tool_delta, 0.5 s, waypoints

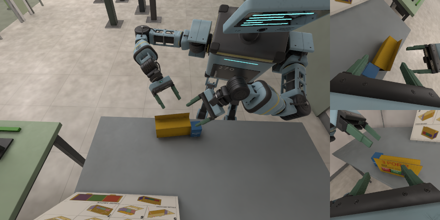R 17 619 524, 51 47 -72, -82 0 -58, 87. L 115 587 423, -71 71 -5, -34 -28 89, 90. Base. Camera 747, -2 79 61, 100 2 0

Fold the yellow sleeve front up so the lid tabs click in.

R512500482500500500523 L505501468500500500520
